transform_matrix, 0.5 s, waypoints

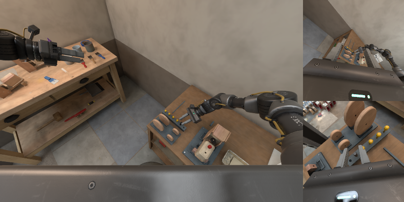R 466 -224 881, -17 69 -70, 97 24 0, 31. L 558 318 1333, 44 -75 -50, -43 -66 61, 70. Base. Head 0 55. Camera 123 0 1622, 57 0 -82, 0 -100 0
right matrix: -0.170 0.971 -0.169 0.466 0.684 0.240 0.689 -0.224 0.710 0.002 -0.705 0.881; gripper: 0.031
left matrix: 0.790 -0.429 0.438 0.558 0.052 -0.665 -0.745 0.318 0.611 0.612 -0.503 1.333; gripper: 0.070
base: 0.000 0.000 0.000
head: -0.002 0.959

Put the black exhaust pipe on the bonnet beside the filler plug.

right matrix: -0.170 0.971 -0.169 0.466 0.690 0.240 0.683 -0.225 0.704 0.000 -0.711 0.849
left matrix: 0.790 -0.430 0.438 0.558 0.051 -0.665 -0.745 0.317 0.611 0.611 -0.503 1.333
